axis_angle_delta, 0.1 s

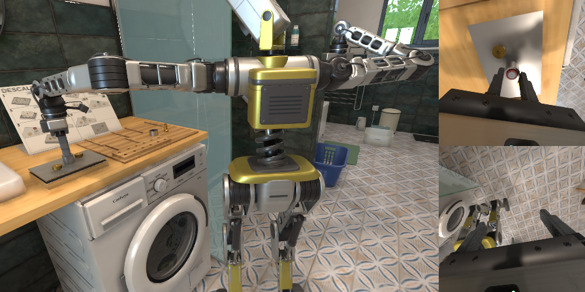R 241 -329 1130, 0 0 -100, 0 -100 0, 110. L 6 697 963, 0 0 -100, -87 -49 0, 31. Base. Camera -744 217 1257, 93 -5 -37, -6 -100 -2

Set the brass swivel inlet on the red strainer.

right position: 0.0 0.0 0.0
left position: 0.5 -0.3 1.0; rotation: 0.16 -0.17 0.97 0.1
base: 0.0 0.0 0.0
